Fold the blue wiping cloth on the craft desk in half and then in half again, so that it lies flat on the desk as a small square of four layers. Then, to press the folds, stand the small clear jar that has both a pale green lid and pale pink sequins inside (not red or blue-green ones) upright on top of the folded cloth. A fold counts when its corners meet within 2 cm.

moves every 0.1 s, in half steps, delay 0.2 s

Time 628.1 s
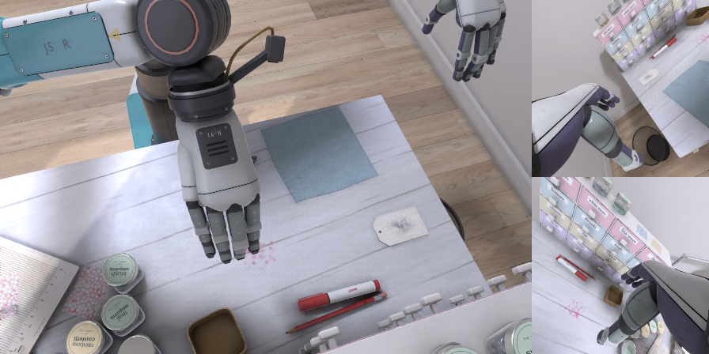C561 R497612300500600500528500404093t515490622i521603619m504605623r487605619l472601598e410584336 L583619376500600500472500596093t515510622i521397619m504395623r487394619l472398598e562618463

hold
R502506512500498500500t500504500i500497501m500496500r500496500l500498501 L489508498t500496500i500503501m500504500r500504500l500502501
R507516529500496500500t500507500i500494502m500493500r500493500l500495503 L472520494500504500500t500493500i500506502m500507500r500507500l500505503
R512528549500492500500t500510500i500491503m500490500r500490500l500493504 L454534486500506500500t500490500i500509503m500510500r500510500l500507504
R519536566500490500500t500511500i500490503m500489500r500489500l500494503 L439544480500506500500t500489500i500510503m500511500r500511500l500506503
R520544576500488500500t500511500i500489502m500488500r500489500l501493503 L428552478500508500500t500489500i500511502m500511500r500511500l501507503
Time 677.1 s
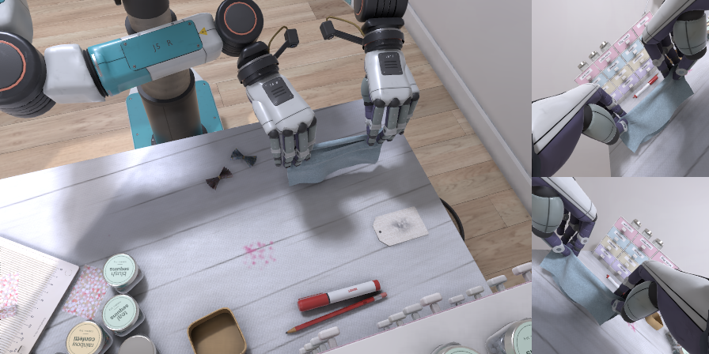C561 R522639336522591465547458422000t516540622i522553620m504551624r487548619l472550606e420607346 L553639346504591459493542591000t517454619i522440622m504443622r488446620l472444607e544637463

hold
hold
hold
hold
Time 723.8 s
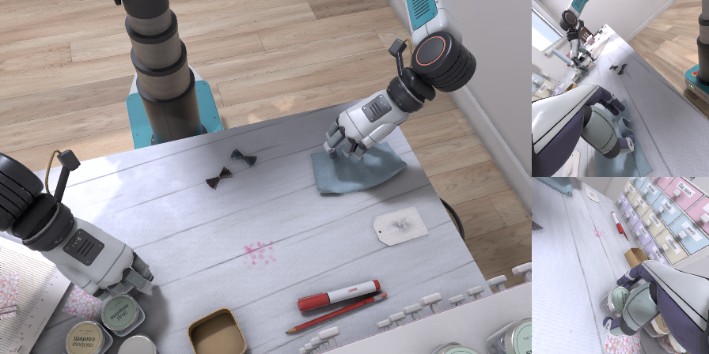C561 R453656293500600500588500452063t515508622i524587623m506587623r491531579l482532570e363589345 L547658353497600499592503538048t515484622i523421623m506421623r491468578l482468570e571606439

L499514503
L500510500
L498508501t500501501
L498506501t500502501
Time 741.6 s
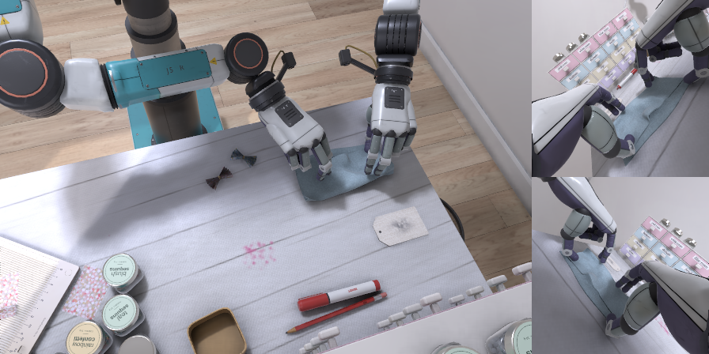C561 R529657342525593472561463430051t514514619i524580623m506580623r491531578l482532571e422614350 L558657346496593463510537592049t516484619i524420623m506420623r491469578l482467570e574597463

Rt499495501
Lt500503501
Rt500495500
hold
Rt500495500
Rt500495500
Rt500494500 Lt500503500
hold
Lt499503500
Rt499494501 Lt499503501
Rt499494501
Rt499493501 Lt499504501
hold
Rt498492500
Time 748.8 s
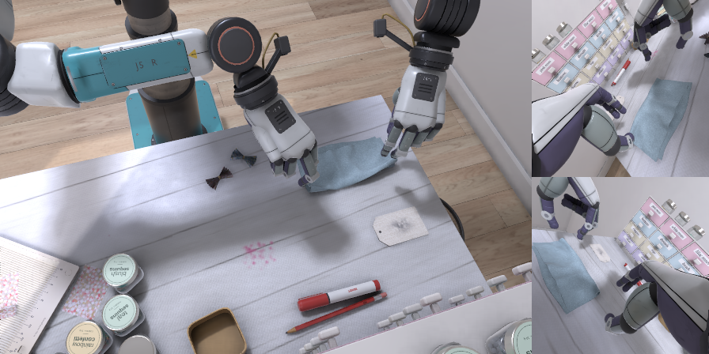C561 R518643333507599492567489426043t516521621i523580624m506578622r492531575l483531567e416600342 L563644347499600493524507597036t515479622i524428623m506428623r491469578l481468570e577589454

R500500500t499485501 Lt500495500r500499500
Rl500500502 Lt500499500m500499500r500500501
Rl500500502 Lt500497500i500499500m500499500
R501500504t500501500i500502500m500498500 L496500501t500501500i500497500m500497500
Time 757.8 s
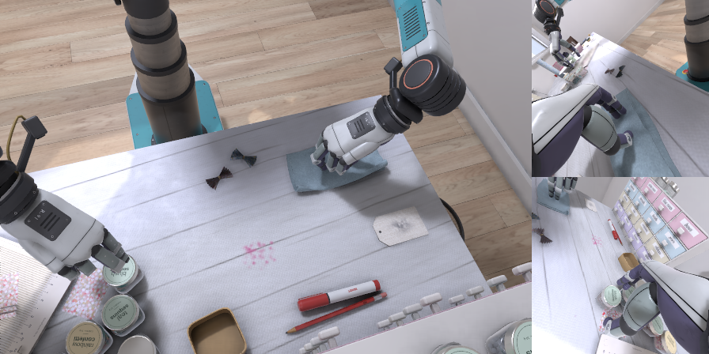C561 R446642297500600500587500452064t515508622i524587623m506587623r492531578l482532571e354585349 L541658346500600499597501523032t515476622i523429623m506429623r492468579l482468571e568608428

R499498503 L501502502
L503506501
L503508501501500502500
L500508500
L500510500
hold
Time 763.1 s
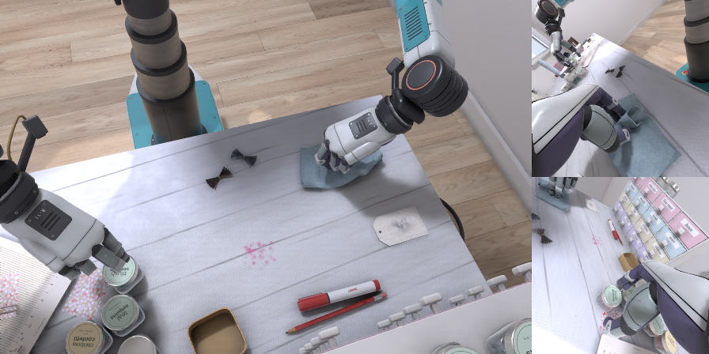C561 R446642297500600500587500452064t515508622i524587623m506587623r492531578l482532571e354585349 L542657346499600500597502523021t515471621i524434623m506435622r492471570l483469561e568607428

R503500503t500501500i500502500m500498500 L508484503493476505500i500496500m500497500r499499502l500499502
R520500514499500498500t500505500i500498500m500495500e507496495 L508492505494470507500r500499502l500499502
R542500527499504496500i500495500 L508494505492468507500r500499502l500499502
R565498535495506493500i500497500m500495500 L510496505492466507500l500499502
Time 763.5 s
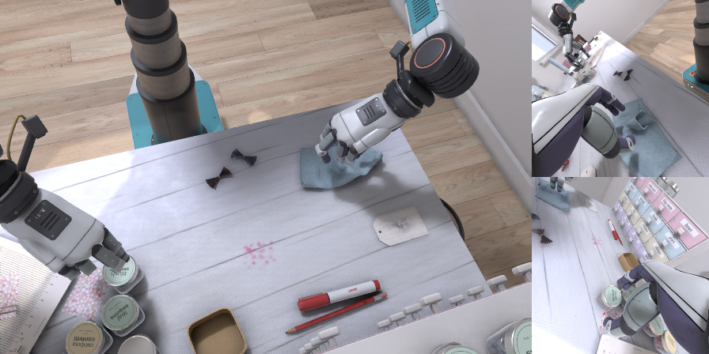C561 R446642297500600500587500451064t515508622i524587623m506587623r492531578l482532571e354585349 L543650346497600497595504532049t515484622i524420623m506420623r491470576l482468566e570605432

R577498545495508491500t500502500i500497500 L511496506492466507500r500499501l500500502
R582498548495508491500i500497500 L511496506492468507500
R585500549495508493500t500501500 L511496506490468508500
R585498549495510493500t500502500 L511498506490468508500l500500501
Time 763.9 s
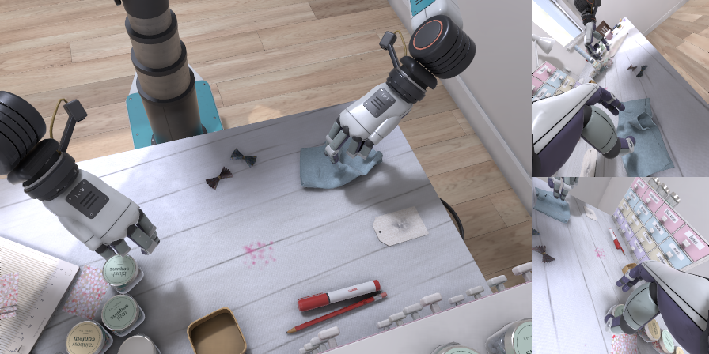C561 R462642306505600497585494447054t515513622i524583623m506581623r492531578l482532571e362589345 L545649347493599489581512557050t515485622i524420623m506420623r491469578l482467569e573601445

R583498550493510492500t500502500i500501500m500497500l500501500e558528484 L511498506492466507500l500500501
R582498548493508492500t501510499i500497500m500494499r500499497l501500498e563528487 L510496505492466507500
R584500547495508491500t500501500i500499500m500499500r499500500l500501500e569532491 L510496505492468507500l500500501
R584500547495508491500t500503500i500499500m500499500r500500499e575534495 L511496506492468507500
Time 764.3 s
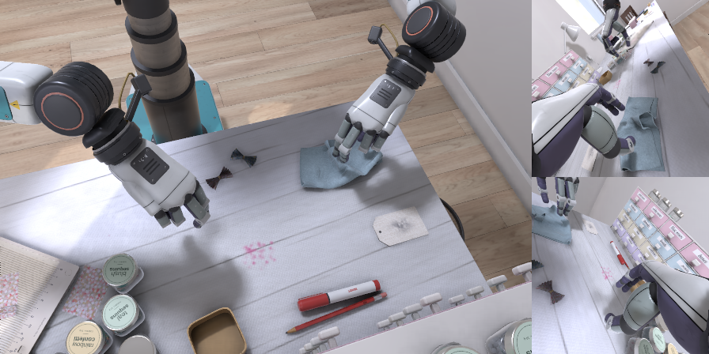C561 R480642316510599492581487442050t515515622i523581623m506579623r492531578l482532570e375595342 L547649348491598481563520575050t515485622i524420623m506420623r491468578l482468570e575596454

R583500550495508491500t499495501m500504501r500500501e578534498 L511498506492468507500
R583500550495510491500t500497500e582534503 L511498506492468507500
R582500548493510492500m500502500e586532506 L511498506491466505500
R582500546493508492500e585528510 L508496505491468505500
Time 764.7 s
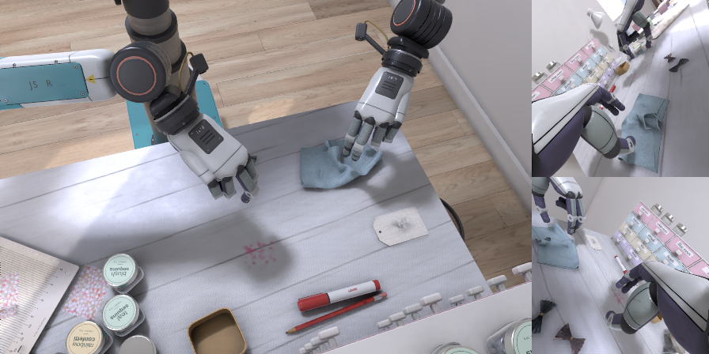C561 R497642325515598488576481438046t515518622i523580623m506578623r491531578l481532570e388601341 L550648349491596474545527585050t515485622i524420623m506420623r491468578l482468570e576591459

R577502544495508493500 L507496506492470507500
R569504540495508493500 L506496504494472507500
R562508534493508492500 L506498504494476507500
R559510531491508493500 L505498502495484504500
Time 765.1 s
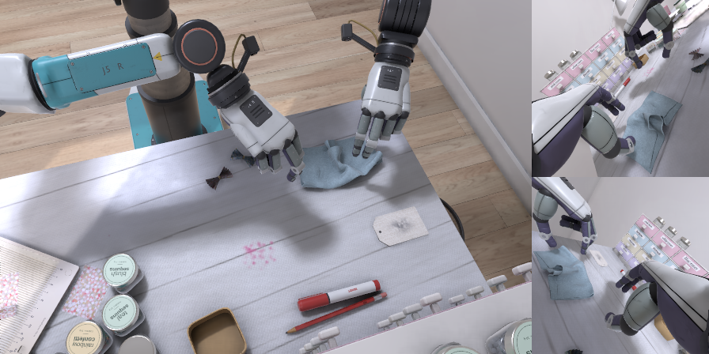C561 R517642336520596482570474434049t515515622i523580623m506580623r492531578l482533570e411609344 L552647350495594466519535592050t515485622i524420623m506420623r491468578l482468570e576586464

R556512530491508493500e559518527
R550512526493508492500e552512525 L502498499500498500500
R539510519495506493500
R521506511497504497500
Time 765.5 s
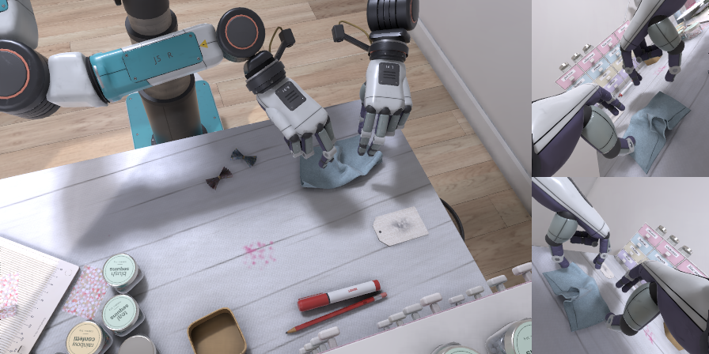C561 R529644342523594476565467432050t515515622i523580623m506580623r492531578l482533570e421612349 L553647350495593463510538592050t515485622i524420623m506420623r491468578l482468570e575588466

hold
hold
hold
R501498502
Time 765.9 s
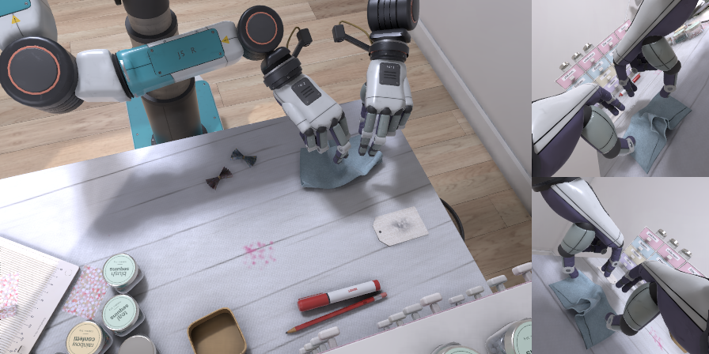C561 R535646344525593472561463430050t515515622i523580623m506580623r492531578l482533570e427614352 L553647350496593463509537592050t515485622i524420623m506420623r491468578l482468570e575588466

hold
R500506500 L500506500
R498522501 L498518501
R499532503 L498528501
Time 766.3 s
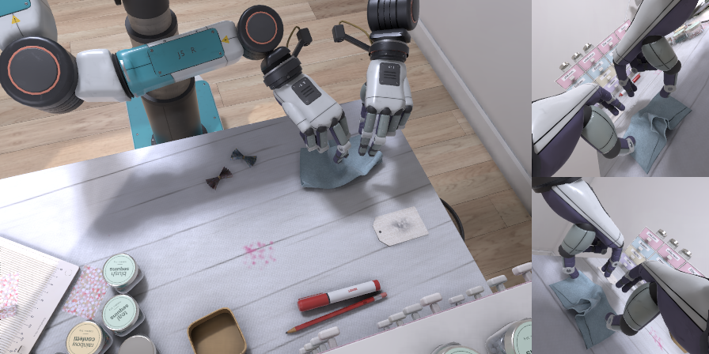C561 R535646345525593472562463430050t515515622i523580623m506580623r492531578l482533570e427614352 L553647350496593463509537592050t515485622i524420623m506420623r491468578l482468570e575588466

R501532502497500499500 L498528501499500498500
R501530502 L498524501
R499524503 L498522501
R498516501 L500514500
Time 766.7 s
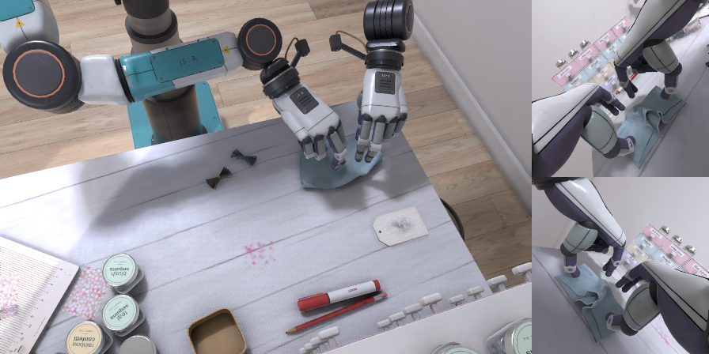C561 R535653345525593472561462431050t515515622i523580623m506580623r492531578l482533570e427617354 L553653350496593463510538592050t515485622i524420623m506420623r491468578l482468570e574593466

Re499498498 L500506500
R500502500
hold
hold
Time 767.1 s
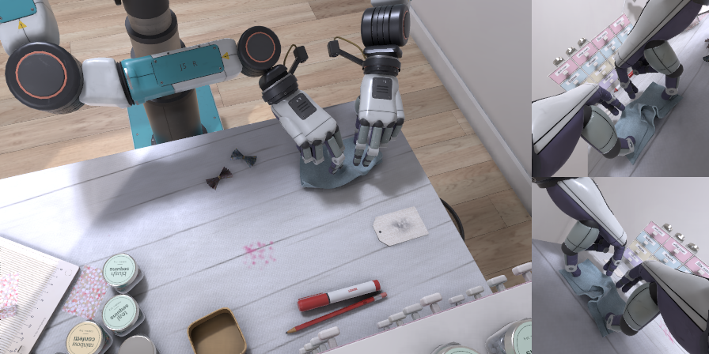C561 R535656345525592471561462431050t515515622i523580623m506580623r492531578l482533570e426618355 L553656350496593463510538592050t515485622i524420623m506420623r491468578l482468570e573596466

hold
R498500501 L500502500
R500504500 L500506500
R500506500 L498508501
R501506502 L499510503
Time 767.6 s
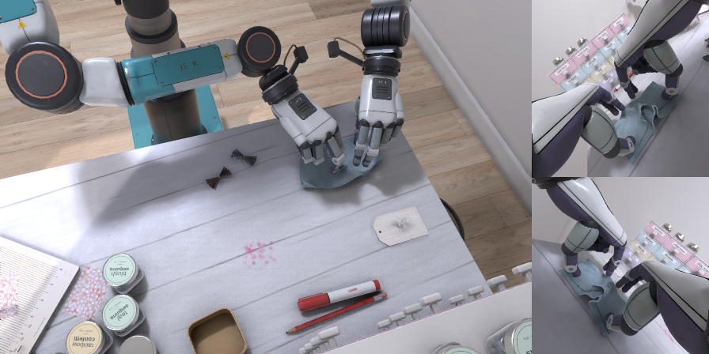C561 R534656345525593471561462431050t515515622i523580623m506580623r492531578l482533570e426618355 L553656350496593463510538592050t515485622i524420623m506420623r491468578l482468570e573596466

R500506500t500499500 L501510502
Lt501503501
Rt500497501
Lt501505501
R497504497 L502508499
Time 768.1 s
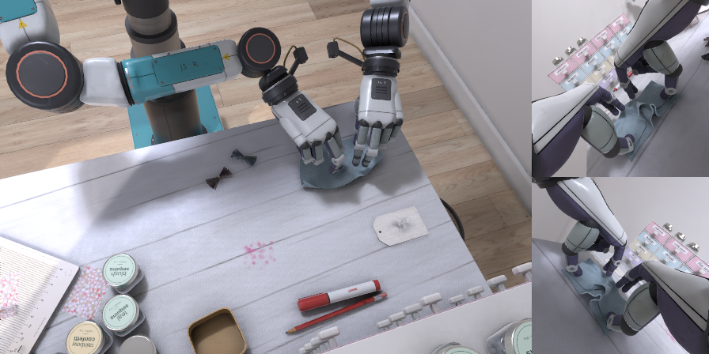C561 R535656345525593472561462431048t515517621i523580623m506580623r492531578l482533570e426619355 L553656350496593463510537592047t515482621i524420623m506420623r491468578l482468570e573596466

R492504497t500496501 L504508500t501506501
R490504495 L506508500
R489504494t499495501 L507508502t499507502
R486506492t499494501 L507508502
R485506493 L510508503t497508501
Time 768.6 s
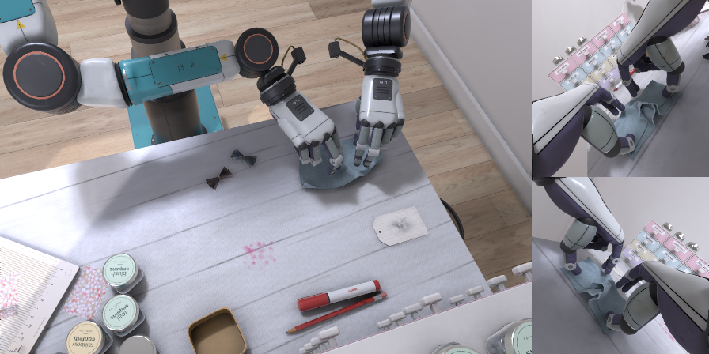C561 R533656345525593472561462431048t516517622i523580623m506580623r492531578l482533570e425619355 L553656350496593463510537592047t517482621i524420623m506420623r491468578l482468570e573596466

R485506493 L511510502t496509501
R486506492t497493501 L510510503t495509501
R486506492 L510508503t495510501
R485508493t497492500 L510508503t494510501
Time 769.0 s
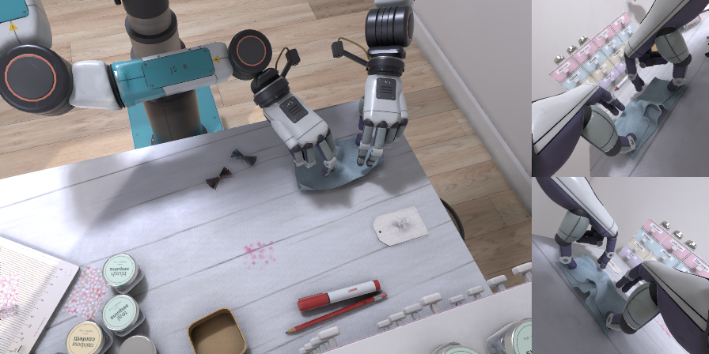C561 R531656344525592472561462431048t517517622i523580623m506580623r492531578l482533570e422619354 L555656350496593463510538592047t518482622i524420623m506420623r491468578l482468570e574594466

R487508494t497492500 L510510503t495511500
R489506494 L510510503t495511500
R492506495t497492501
Rt496492501 L505508502
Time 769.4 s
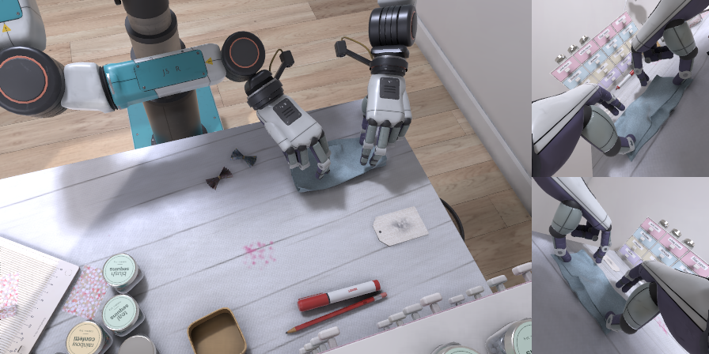C561 R528656342525592472561462431049t516516622i523580623m506580623r492531578l482533570e419619353 L556656351496593463510538592048t516483622i524420623m506420623r491468578l482468570e574592466

Lt495510500
Rt495492500
Lt495509500
Rt495491500 Lt496507499
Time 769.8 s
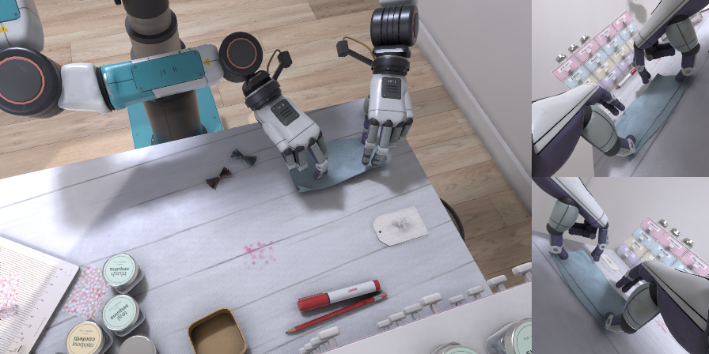C561 R527656342526592472561462431049t516516622i523580623m506580623r492531578l482533570e419619353 L557656351496593463509538592049t516484621i524420623m506420623r491468578l482468570e574592466

Rt495492500 Lt496506499
Rt495493500 Lt496505499
Rt495494500 Lt496505499
Rt496495499
Rt496496499 Lt496506500
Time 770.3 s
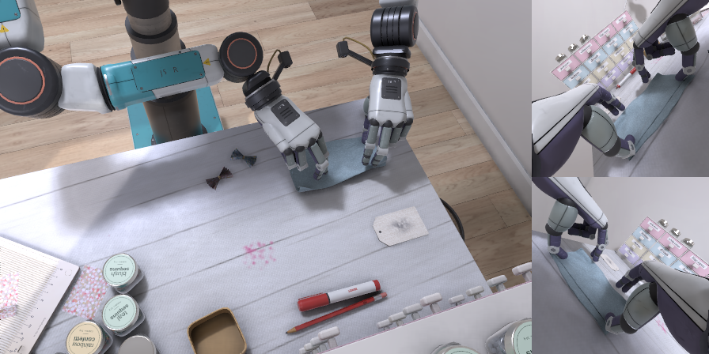C561 R527656342525593472561462431050t516515621i523580623m506580623r492531578l482533570e419619353 L557657351496593463509537592049t515484619i524420623m506420623r491468578l482468570e574592466

Rt496497499 Lt496507500
Rt496496499
Lt496507500
Rt496495500 Lt497507500
Lt497507500
Rt497495500 Lt497508500
Rt497494500
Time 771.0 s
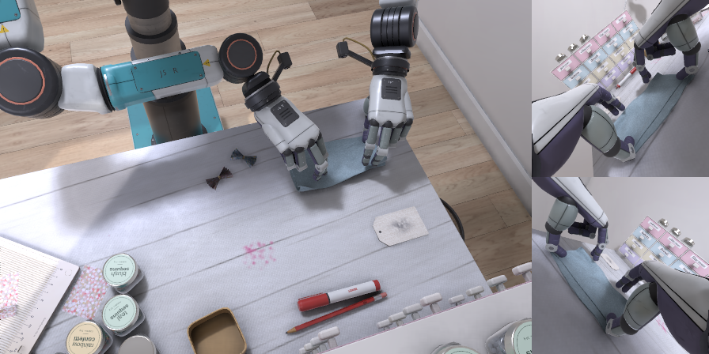C561 R527657342525593472561462431050t514515619i523580623m506580623r492531578l482533570e419619353 L557657351496593463509538592051t515486618i524420623m506420623r491468578l482468570e574593466

Lt497508500
Lt497508500
Rt497494500 Lt497509500
Rt498494500 Lt497510501
Rt498494500 Lt497508500
Rt498494501 Lt496510501
Rt498494501 Lt497508500
Rt498493500 Lt496509500
Lt497507500
Rt498492500 Lt496509500
Rt498492500 Lt496510501
Rt497491500 Lt497507500
Rt497490500 Lt497507500
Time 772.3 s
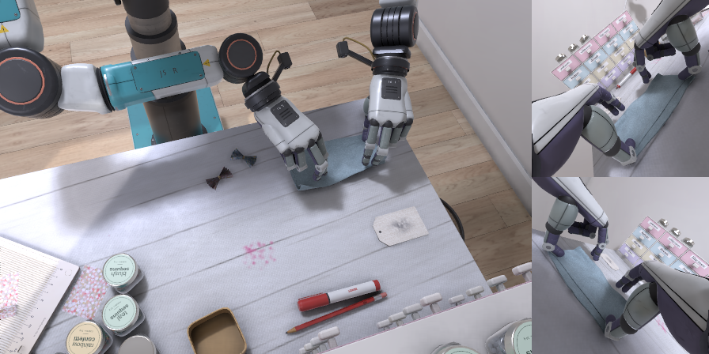C561 R527657342525592472561462431055t515510618i523580623m506580623r492531578l482533570e419619353 L557657351496593463509538592055t515490618i524420623m506420623r491468578l482468570e574592466

Rt497492500
Rt496490501 Lt497507500
R498498501t499493504i500499500m500497500r500500499l501500500 L501498502t499508504i500503500m500503500r500500499
R498484501t500491503i500503500m500503500 L501484502t500510504i500497500m500497500
R495472498501500502500t500496502i500507500m500508500 L502472499502500499500t500505503i500499500m500499500
R488464492504498505500l500500501 L499468496506504498500t500498501i500501500m500501500
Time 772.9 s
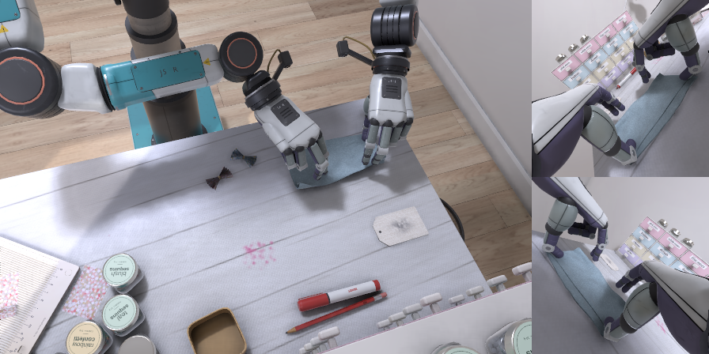C561 R527656342525593472561462431056t515508621i523580623m506579623r492531578l482533570e419619353 L557656351496593463509537592056t515492620i524421623m506421623r491468578l482468570e574592466

R480466482510494509500t500502500m500505500 L500470494511508496500t500491500
R467470470515492516500t500503500e474454465 L502474493519512495500t500489500
R458472463518490519500i500501500m500499500 L499478492526516494500t500494500m500502500e503506475
R457470461520488520500t500508500i500498500m500495499r500500498l501500499 L495480491526518496500t501488499i500507500m500506499r500501497l501500498
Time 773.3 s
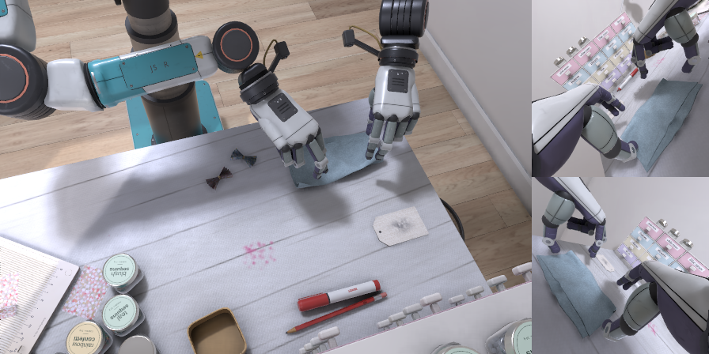C561 R524649339521595477565469430067t515505622i524587623m506587623r492531578l482532570e417615350 L558650350497595469514531594055t515491622i524421623m506422623r491468578l482468570e576586464

R461474466520490518500t500499500i500502500m500501500r499500500l501500500 L493482492525518497500t500499500i500501500m500499500r500501500l500500501
R470480473515492516500t500501500m500501500 L496482491522514496500t500498500i500499500m500498500
R480488482511496511500t500498500i500501499r500500501 L498488494516510496500t499501500r500500501
R491492493i500499500m500501500 Lm500499500
